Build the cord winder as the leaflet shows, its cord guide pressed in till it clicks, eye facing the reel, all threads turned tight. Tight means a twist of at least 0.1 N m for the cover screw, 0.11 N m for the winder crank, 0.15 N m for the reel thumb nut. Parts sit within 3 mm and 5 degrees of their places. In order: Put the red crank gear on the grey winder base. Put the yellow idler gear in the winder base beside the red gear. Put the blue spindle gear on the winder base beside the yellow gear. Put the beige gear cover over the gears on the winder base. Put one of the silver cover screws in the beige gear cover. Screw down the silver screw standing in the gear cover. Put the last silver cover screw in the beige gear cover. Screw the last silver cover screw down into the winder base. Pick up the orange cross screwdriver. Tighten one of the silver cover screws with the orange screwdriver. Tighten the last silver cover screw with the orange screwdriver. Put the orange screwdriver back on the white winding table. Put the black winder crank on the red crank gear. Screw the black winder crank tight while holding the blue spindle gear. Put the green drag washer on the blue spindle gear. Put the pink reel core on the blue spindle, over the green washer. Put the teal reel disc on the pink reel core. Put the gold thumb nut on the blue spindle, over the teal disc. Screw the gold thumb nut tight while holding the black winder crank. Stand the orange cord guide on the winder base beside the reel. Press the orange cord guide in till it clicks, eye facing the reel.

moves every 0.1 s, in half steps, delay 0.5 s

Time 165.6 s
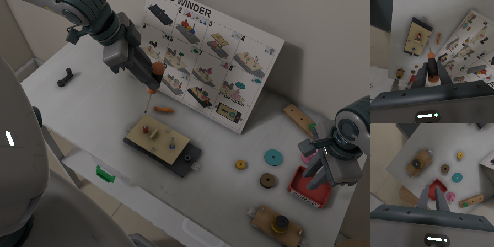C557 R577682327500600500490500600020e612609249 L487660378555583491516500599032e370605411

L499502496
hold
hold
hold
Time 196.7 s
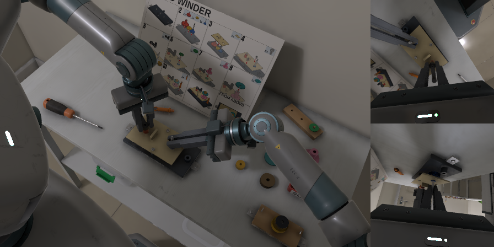C557 R492696359414550511487500401006e590665277 L474696371500600500407500463021e405609416

L497504500500650500500e509482499
L497504500500650500500
L497504500500650500500
L497504500500650500500e506484498
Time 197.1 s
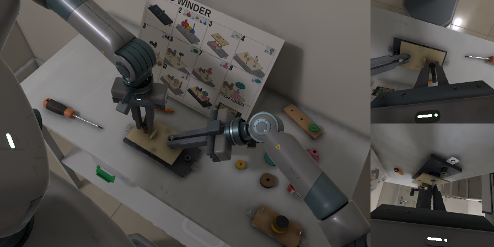C557 R492696359414550511487500401006e590665277 L474696371500600500406500535021e406605416

L497504500500650500500
L497504500500650500500
L497504500500648500500e512480496
L497504500501648502500
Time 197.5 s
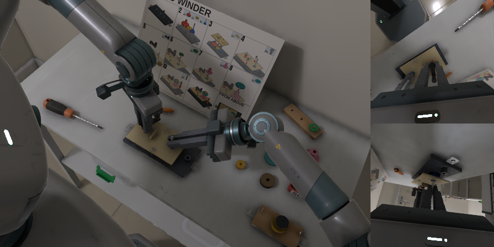C557 R492696359414550511487500401006e590664277 L475696371500600500470500595021e407602416

L497504500501650502500
L498504501500650500500e506484498
L498502501500650500500
L498502501500650500500e508482497
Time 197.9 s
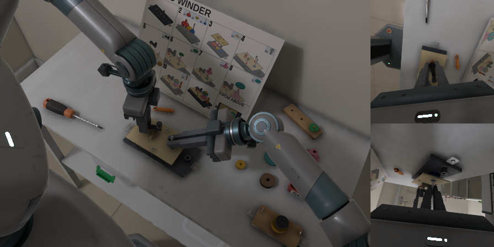C557 R492696359414550511487500401006e590665277 L475696371500600500539500592021e408600416

L498502501503650500500
L498502501502650499500e514480495
L498502501502648499500
L498502501500648500500
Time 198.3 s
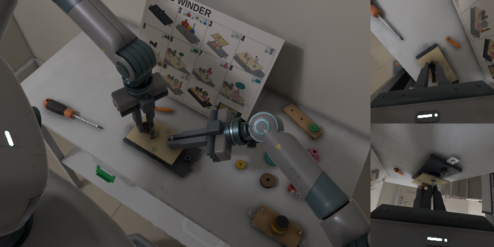C557 R492696359414550511487500401006e590665277 L474696371500600500593500537021e409596415

L498502501503648500500e512482496
L498502501503650500500
L498502501502650499500e511480495
L498502501500650500500
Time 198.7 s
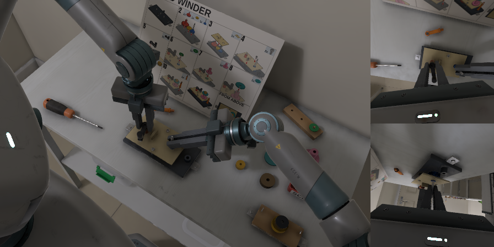C557 R492696359414550511487500401006e590664277 L474696371500600500591500458021e411593415

L498502501500642500500
L498502501502606499500
hold
hold
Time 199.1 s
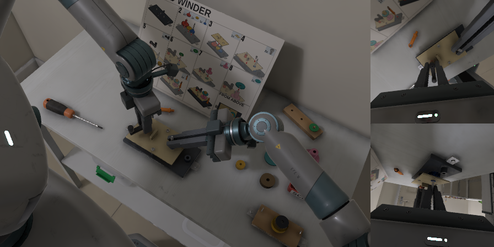C557 R492696359414550511487500401006e590664277 L474696371500600500534500406021e412590414

hold
hold
hold
L498502501500502500533
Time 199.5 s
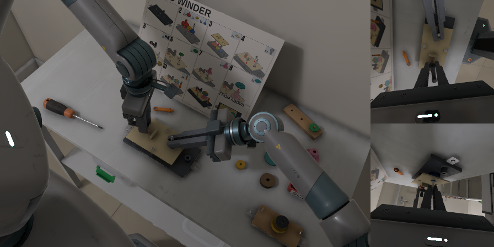C557 R492696359414550511487500401006e590664277 L474696371500600500466500406021e413588414

hold
hold
hold
L499492496
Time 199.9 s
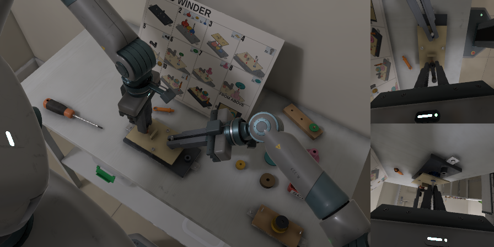C557 R492696359414550511487500401006e590664277 L474696371500600500459500409021e413588414

L499460496e497466492
L500428497502492499500
L499428498502454499500
L499452498500410500500e490470492
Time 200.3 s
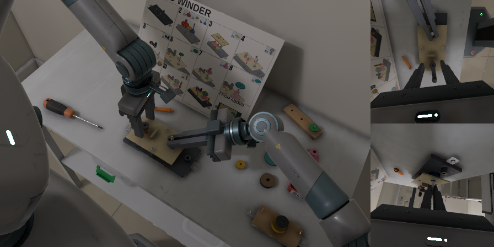C557 R492696359414550511487500401006e590664277 L474697372500600500459500409054e413588414

L497480500498376501500e498492497
L500494500500360500500e500498500
L499498498500352500500
L498498497500350500500e503508500
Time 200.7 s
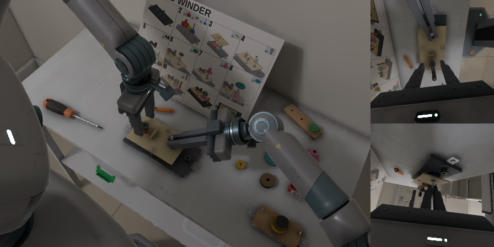C557 R492696359414550511487500401006e590664277 L474690372500600500461500408054e411582413

L498498497500350500500
L499498498500350500500e501504502
L499500498500350500500
L499500498500348500500e497502502
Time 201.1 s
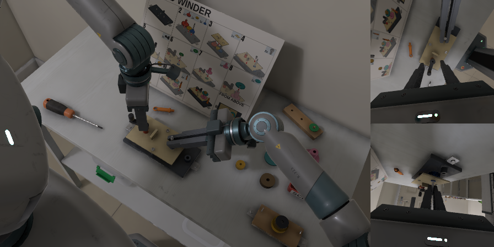C557 R492696359414550511487500401006e590664277 L474686372500600500533500405054e411581412

L499500498499348498500
L499498498500348500500e498504501
L499498498500350500500
L499498498500350500500e503506500
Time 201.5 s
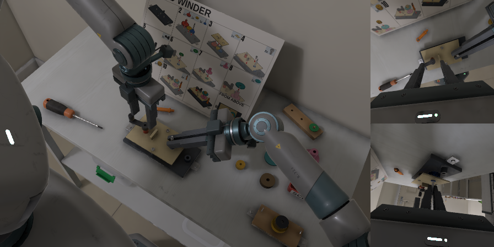C557 R492696359414550511487500401006e590664277 L474686372500600500586500450054e411581413

L499498498502350499500
L499498498502350499500e497502502
L499500498502350499500
L500500497500350500500e501504502
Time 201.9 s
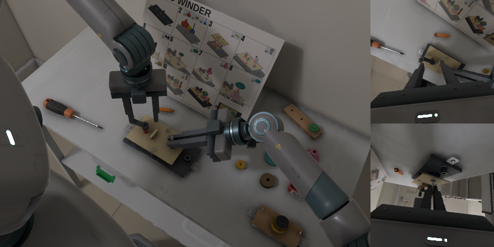C557 R492696359414550511487500401006e590664277 L474686372500600500596500529054e410582413

L500498497499350498500
L499498498499348498500e496504501
L499498498500348500500
L499498498500350500500
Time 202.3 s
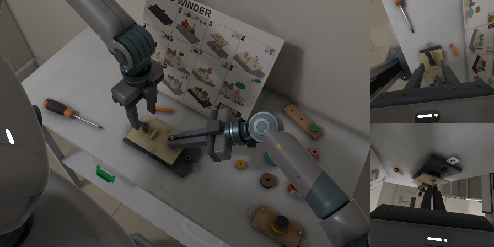C557 R492696359414550511487500401006e590664277 L474686372500600500545500589054e410583413

L499498498500350500500e498506501
L499500498500350500500
L499500498500348500500e503506500
L499498498500348500500
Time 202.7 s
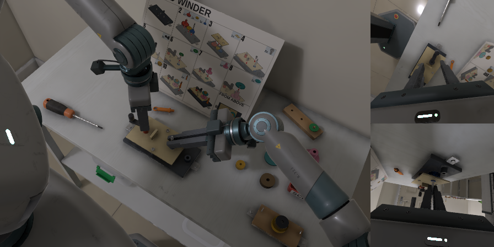C557 R492696359414550511487500401006e590664277 L474686372500600500456500590054e409583413

L499498498500350500500e498504501
L499498498500358500500
L499498498500396500500
L499498498501438502500
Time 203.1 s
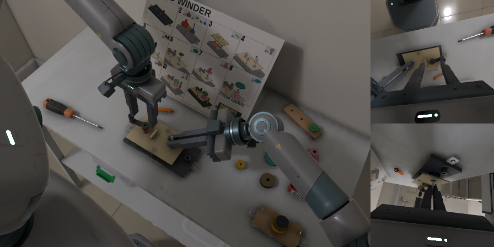C557 R492696359414550511487500401006e590664277 L474686371500600500408500539054e409585413

hold
hold
hold
hold
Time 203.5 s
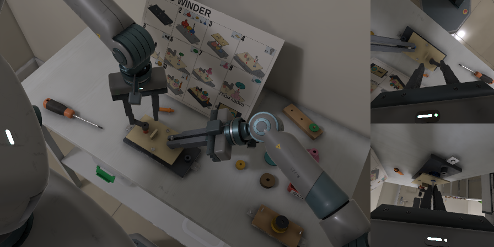C557 R492696359414550511487500401006e590664277 L474686371500600500407500462054e409585414

L499526498
L500552500e515536507
L499560498e517542507
L500548500e512534506
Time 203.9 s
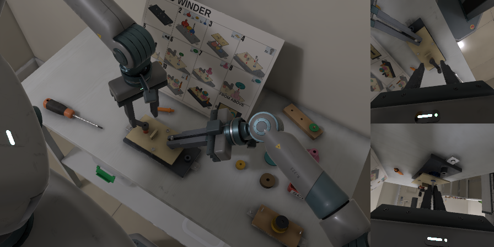C557 R492696359414550511487500401006e590664277 L474686372500600500416500446054e409585414

L499528498e503522505
Le500512503
hold
L499500498502500499460
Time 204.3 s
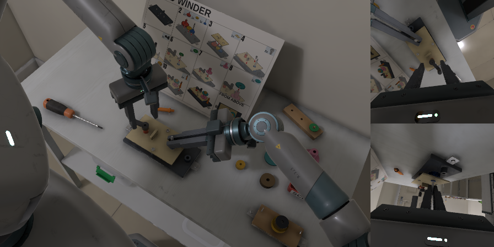C557 R492696359414550511487500401006e590664277 L474691372499600500416500446054e411589414

L499498498502500499460
L499498498500500500461
hold
L499498498500508500500
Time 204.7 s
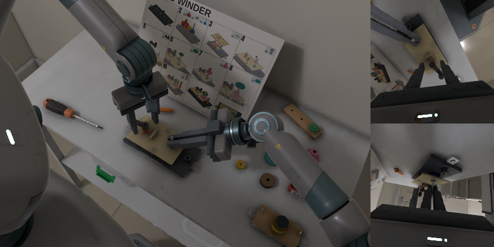C557 R492696359414550511487500401006e590664277 L474696372500600500416500446054e411592415

L499498498500546500500e506494498
L499498498502590499500
L499498498500624500500e508482497
L499498498500642500500
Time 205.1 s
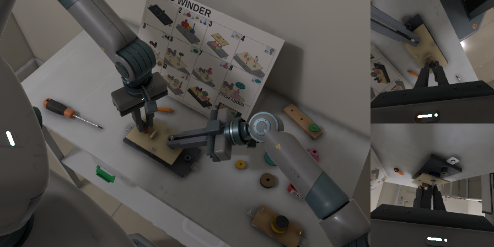C557 R492696359414550511487500401006e590665277 L474696372500600500416500446020e411592415

L499498498500648500500e509480496
L499498498500650500500
L499498498500652500500e511480495
L499498498500652500500
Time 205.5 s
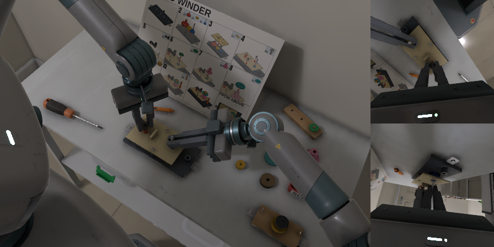C557 R492696359414550511487500401006e590664277 L474696372500600500404500471020e412591415

L499498498500652500500e513480494
L497498500501652502500
L497498500501652502500e515478494
L497498500503652500500
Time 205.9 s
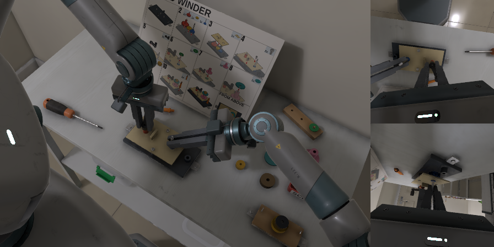C557 R492696359414550511487500401006e590664277 L475696372500600500417500556020e413588414

L497498500503652500500e511480495
L496498501503652500500
L496498501501652502500e514478492
L497498502501652502500
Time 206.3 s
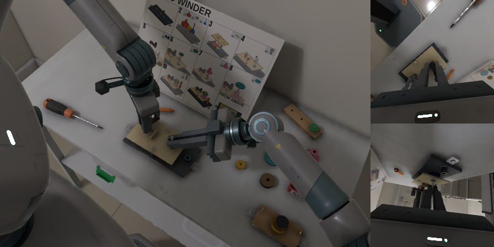C557 R492696359414550511487500401006e590664277 L475696371500600500475500597020e415585413

L497498502503652500500e514478492
L497498502503652500500
L497498502503652500500e519478492
L497498502503650500500
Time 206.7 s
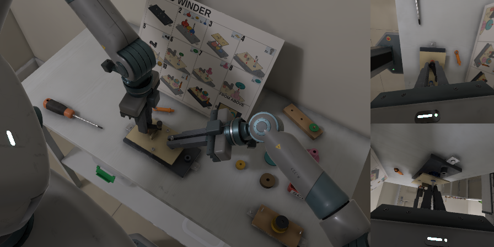C557 R492696359414550511487500401006e590665277 L475696371501600500554500584020e416582412

L500498503503650500500e519478492
L500498503504652499500
L500498503504652499500e518480490
L500498503504652499500
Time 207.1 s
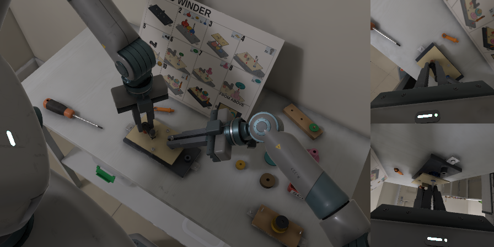C557 R492696359414550511487500401006e590664277 L474696371501600499598500517020e417579411

L500498503502650499500e500504500
L500498503502648499500
L501498502502648499500
L500496500502644499500
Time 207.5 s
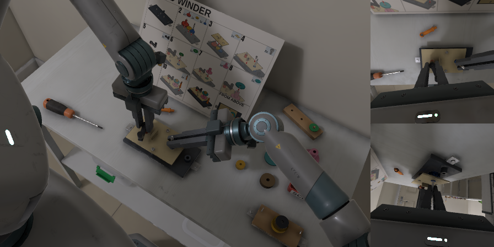C557 R492696359414550511487500401006e590664277 L474696371500600499573499432020e419577410

L500496500502610499500
L500496500502566499500
L500498500
hold
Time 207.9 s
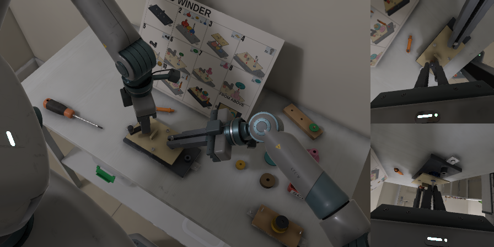C557 R492696359414550511487500401006e590664277 L474696371500600499502499400020e420576410

hold
hold
L500498500502500499534
hold
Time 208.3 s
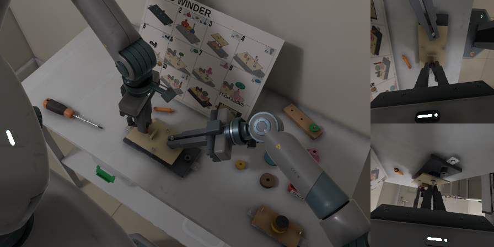C557 R492696359414550511487500401006e590664277 L474696371500600500457500410020e420576410

hold
hold
L499494498
L498466497e478498503
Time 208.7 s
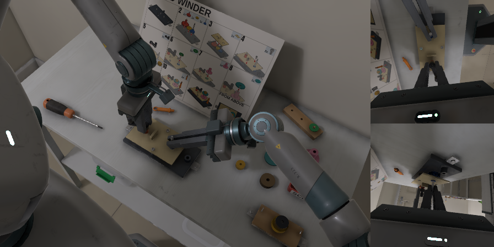C557 R492696359414550511487500401006e590664277 L474696372500600500455500411029e420576410

L499436498500496500500e451500507
L499434498500460500500e445512512
L499456498500416500500e461516510
L499480498500380500500e481516508
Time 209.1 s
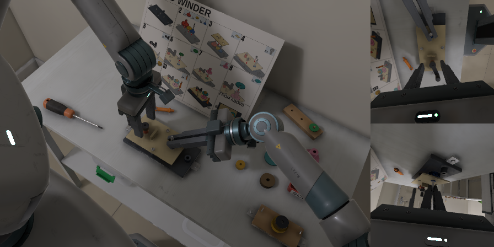C557 R492696359414550511487500401006e590664277 L474696372500600500455500411054e420576410

L499494498500362500500e493512505
L500498497500356500500
L498498497500352500500e495504503
L499498498499352498500
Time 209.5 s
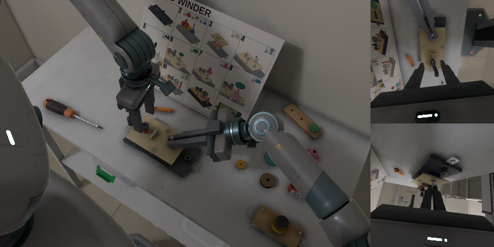C557 R492696359414550511487500401006e590664277 L474687372500600500470500405054e413576411

L499498498499352498500e500504500
L499500498500352500500
L499498498500352500500e501504502
L499498498500352500500
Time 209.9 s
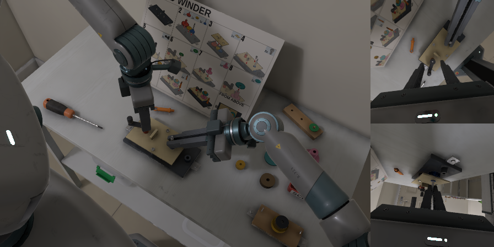C557 R492696359414550511487500401006e590664277 L474687372500600500553500415054e412578411

L499498498500352500500e498504501
L499498498499352498500
L499498498500352500500e498502501
L499498498500352500500
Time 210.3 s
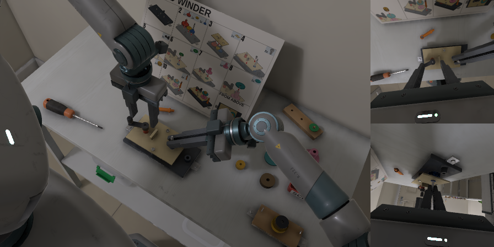C557 R492696359414550511487500401006e590664277 L474687372500600500595500469054e412578412

L499500498500352500500e503504500
L500500497502352499500
L499500498502356499500e503504500
L499498498502392499500
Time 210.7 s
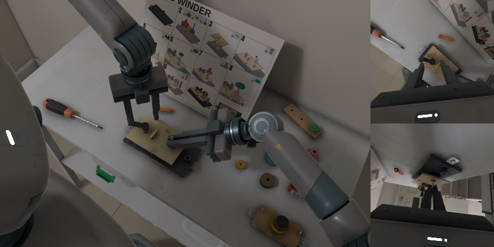C557 R492696359414550511487500401006e590664277 L474687372500600500588500547054e411579412

L499498498500434500500
hold
hold
hold
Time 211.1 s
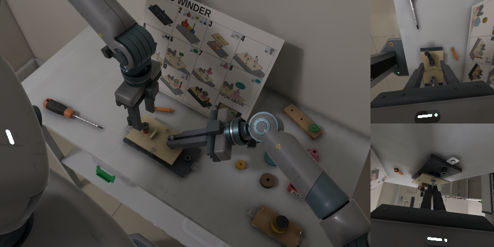C557 R492696359414550511487500401006e590664277 L474687372500600500528500596054e412579412

hold
L499526498
L498550497
L498558497
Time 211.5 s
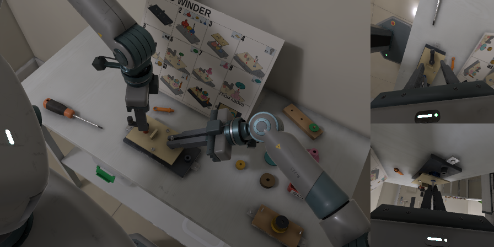C557 R492696359414550511487500401006e590664277 L474687372500600500500500600054e412579412

L499548498
L499528498
hold
hold
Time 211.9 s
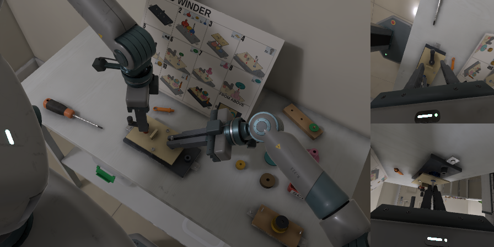C557 R492696359414550511487500401006e590664277 L474690372500600500499500600054e412582413

L499500498500500500460
L499500498500500500460
L499498498500500500466
hold
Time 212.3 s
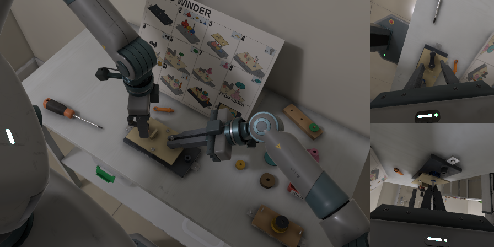C557 R492696359414550511487500401006e590664277 L474696372500600500499500600054e414587414

L500498500502508499500e502494499
L500498500502544499500e503490498
L500498500502588499500
L500498500500622500500e509484496
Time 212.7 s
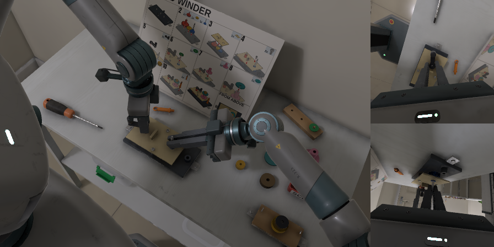C557 R492696359414550511487500401006e590664277 L474696371500600500500500600020e414587414

L499498498500640500500
L499498498500646500500e513480494
L499498498502648499500
L499498498500648500500e511482495
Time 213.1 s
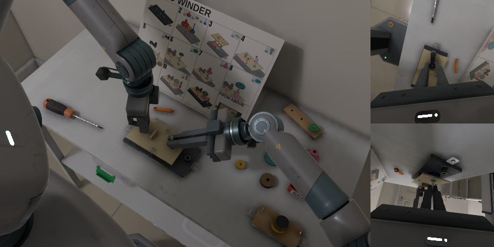C557 R492696359414550511487500401006e590664277 L474696371500600500518500598020e414586413

L499498498500648500500e498506501
L499498498500648500500
L497500500500648500500
L497500500500648500500
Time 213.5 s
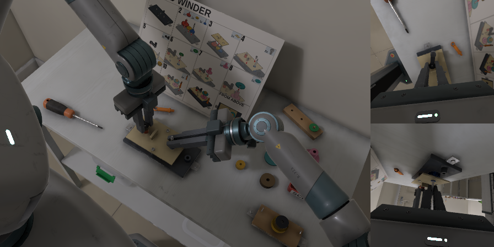C557 R492696359414550511487500401006e590664277 L474696372500600500581500559020e416583413

L497498500501648502500e512490496
L497498500503648500500
L496498498503650500500e503506500
L497498500503650500500
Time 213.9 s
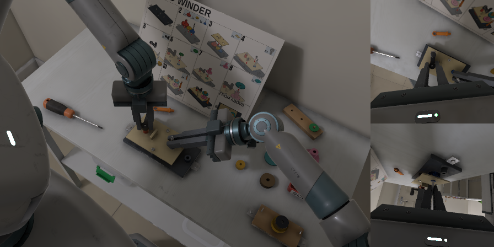C557 R492696359414550511487500401006e590664277 L474696372500600500598500482020e415583413

L497498500501648502500
L497498500501648502500
L497498500501640502500
L497498500503604500500e508490497
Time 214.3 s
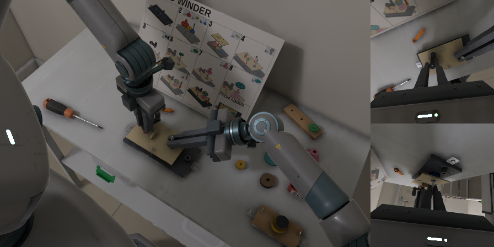C557 R492696359414550511487500401006e590664277 L475696371501600500556499417020e416582412

L497498500503562500500
hold
hold
hold
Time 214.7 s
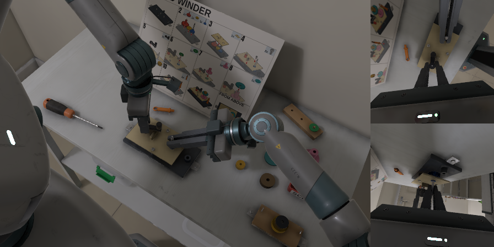C557 R492696359414550511487500401006e590664277 L475696371501600499480499402020e416583413

hold
L496498501501498502534
hold
hold
